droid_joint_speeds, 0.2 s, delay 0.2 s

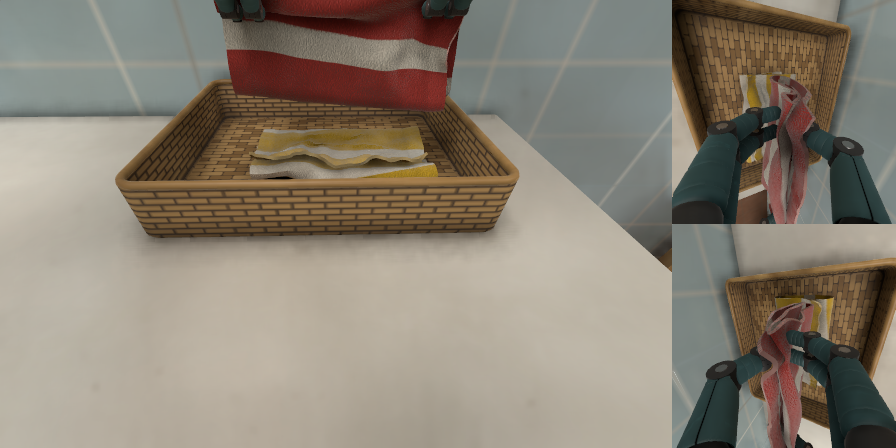R joints 91 48 -69 94 71 -83 -115, 574 -109 223, 42 0 -91, -91 -2 -42, 2, tips 0 -10 143, 12 9 145, -12 9 144. L joints 90 44 -65 93 -112 87 67, 568 93 222, 41 1 -91, 91 1 41, 6, tips 0 12 144, 12 -11 145, -12 -11 145. Torso joints 485. Base. Head 0 42. Camera 192 0 248, 74 0 -67, 0 -100 0

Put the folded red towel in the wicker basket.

[-0.01, -0.13, -0.03, -0.34, -0.11, 0.16, -0.18, 1.00, 0.000, 0.000, 0.000, 0.000, 0.000, 0.000, 0.000, 0.000, 0.000, 0.00, -0.12, -0.04, -0.34, -0.11, -0.17, -0.18, 1.00, 0.000, 0.000, 0.000, 0.000, 0.000, 0.000, 0.000, 0.000, 0.000, 0.000, 0.000, 0.000, 0.00, 0.00, 0.00]
